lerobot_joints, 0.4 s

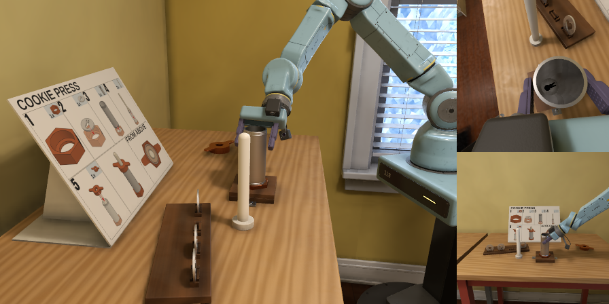R joints 32 42 46 106 38 22 -106, 629 123 983, 39 65 -65, 87 -50 2, 64. Torso joints 501. Base. Camera 918 922 1256, -23 -92 -33, -97 24 0
{"j1.pos": 31.6, "j2.pos": 41.7, "j3.pos": 45.5, "j4.pos": 106.3, "j5.pos": 37.9, "j6.pos": 22.1, "j7.pos": -106.2, "grip.pos": 89, "t1.pos": 501.3, "forward.pos": 0.0, "left.pos": 0.0, "turn_left.pos": 0.0}

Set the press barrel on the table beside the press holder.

{"j1.pos": 38.2, "j2.pos": 47.2, "j3.pos": 57.3, "j4.pos": 110.6, "j5.pos": 49.8, "j6.pos": 4.6, "j7.pos": -106.2, "grip.pos": 81, "t1.pos": 501.3, "forward.pos": 0.0, "left.pos": 0.2, "turn_left.pos": 0.0}
